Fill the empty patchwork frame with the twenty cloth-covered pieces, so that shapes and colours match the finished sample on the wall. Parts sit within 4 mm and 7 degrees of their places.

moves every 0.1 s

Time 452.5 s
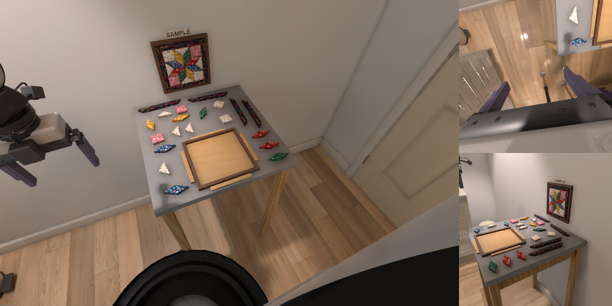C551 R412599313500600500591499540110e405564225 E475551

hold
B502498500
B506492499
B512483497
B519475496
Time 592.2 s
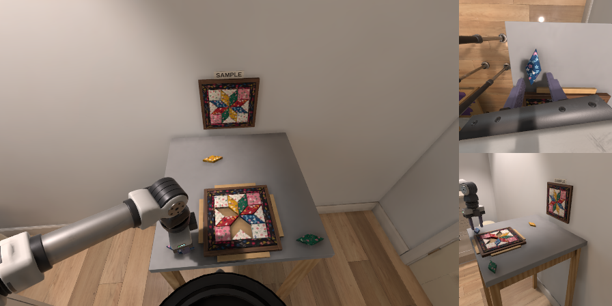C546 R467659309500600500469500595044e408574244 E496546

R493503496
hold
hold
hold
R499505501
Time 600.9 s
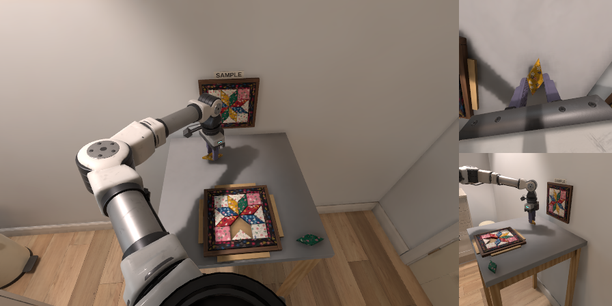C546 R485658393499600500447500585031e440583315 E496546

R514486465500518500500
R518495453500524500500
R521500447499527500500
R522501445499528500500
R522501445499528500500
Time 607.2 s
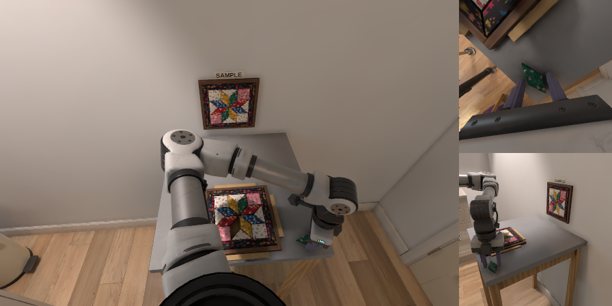C546 R561664312500600500537500593044e473591332 E496546

hold
hold
hold
hold
R500494500500500500496
R499483500
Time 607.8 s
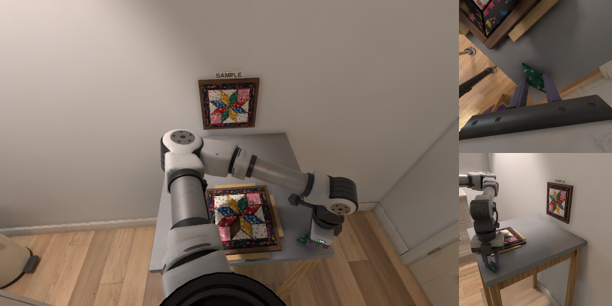C546 R561663312500600500537500593031e473591332 E496546

R490477501500495500500
R475480503500485501500
R460487506500474501500
R448495507500467500500
R441499508500463500500e436500464
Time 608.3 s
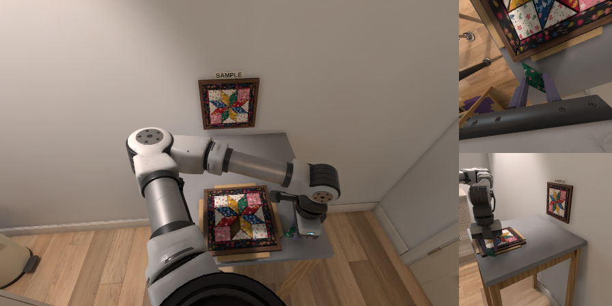C546 R545654314500600500503500600031e455586325 E496546

R438500508500462500500e438501456
R438500508500462501500e442501451
R439501508500462501500e447497447
R445504508500465500500e457498448
R456507506500472500500e468501456
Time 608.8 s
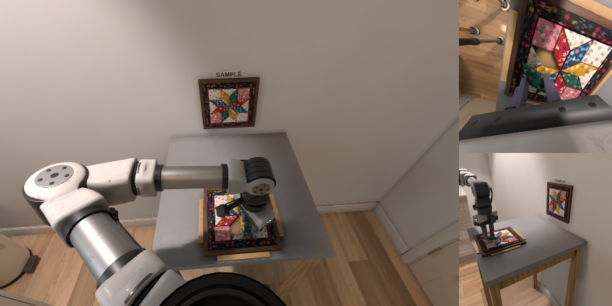C546 R513654319500600500438500579031e425585299 E496546

R471507504500482501500
R486506502500491501500
R495503501
hold
R500500500500500500500
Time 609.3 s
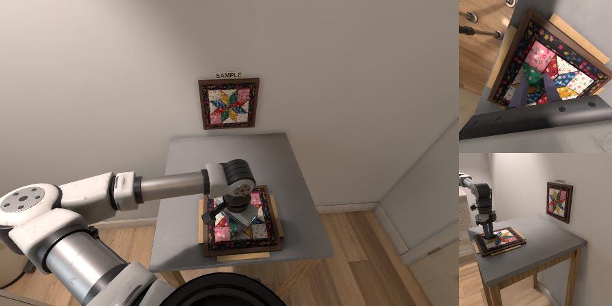C546 R504657320500600500425500566031e419587291 E496546

hold
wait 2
R500501501
R501503502500499499500
R501504502
R501505501
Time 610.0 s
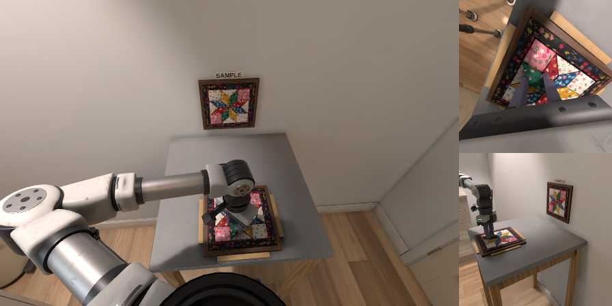C546 R505659321500600500425500566031e419588291 E496546

R500506500
R500505500
R500504499
R500502499
hold
hold
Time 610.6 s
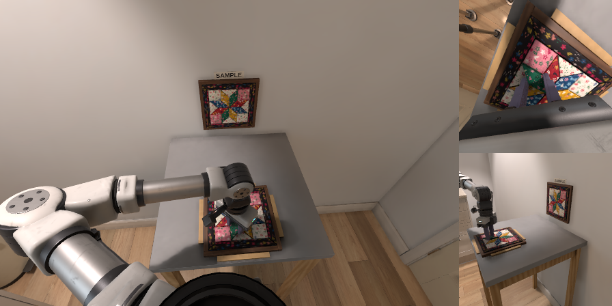C546 R505661321500600500425500566031e420589291 E496546

R500500500500500500510
R500500500500500500509
hold
hold
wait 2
R500498500
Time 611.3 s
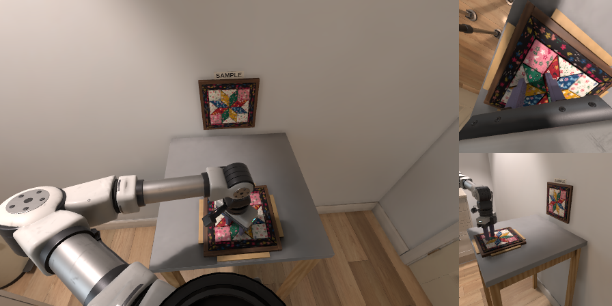C546 R505661321500600500425500566040e420589291 E496546

R500491500
R500485500
R499488500
R500495500
R500499500
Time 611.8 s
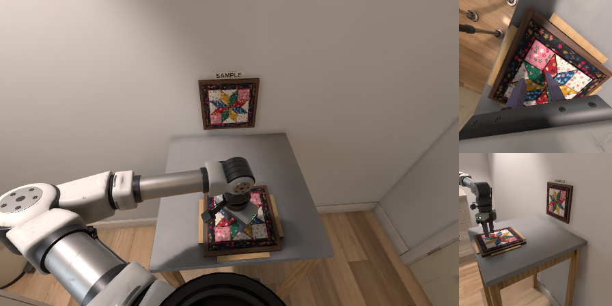C546 R505656321501600500425500566040e419586290 E496546

hold
hold
R506487510500500500540
R513474522500500500540
R519464531500500501540
R522458535500500501540
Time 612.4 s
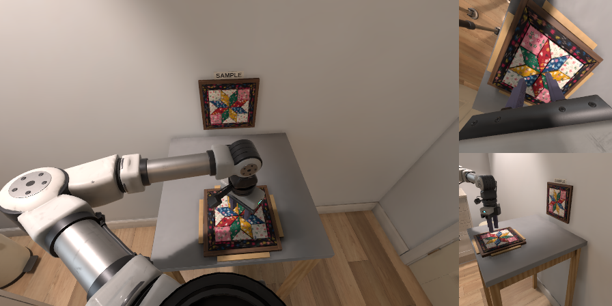C546 R510646329500600500425500566045e424581298 E496546

R523455537500500500540
R523456536500500500540e525481527
R518466529500500500536e523487522
R512478519
R505489509
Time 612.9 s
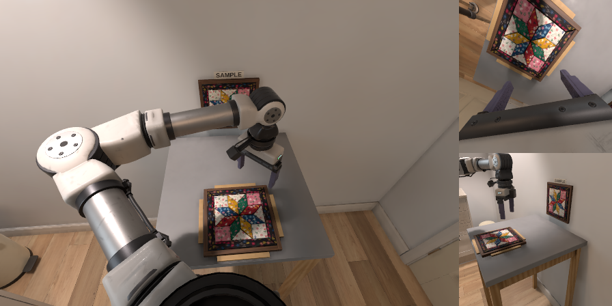C546 R520626345500600499424500566104e436572310 E496546

R502497503
hold
hold
hold
hold
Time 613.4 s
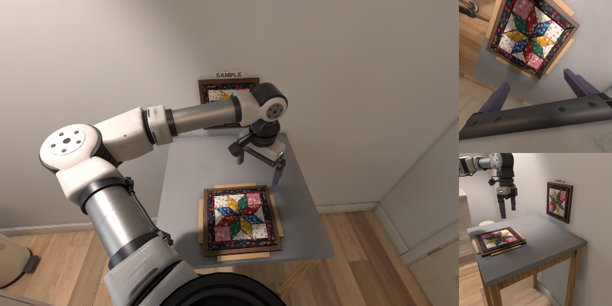C546 R521626345500600500425500566110e436572311 E496546

hold
hold
hold
hold
hold
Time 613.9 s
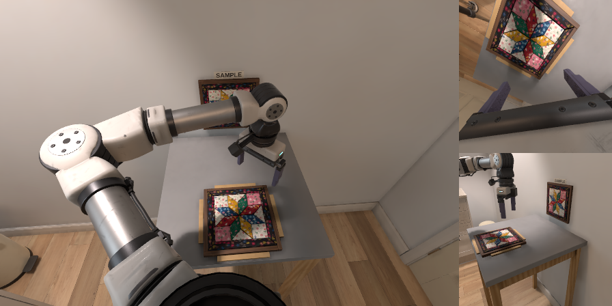C546 R521626345500600500425500566110e436572311 E496546

done
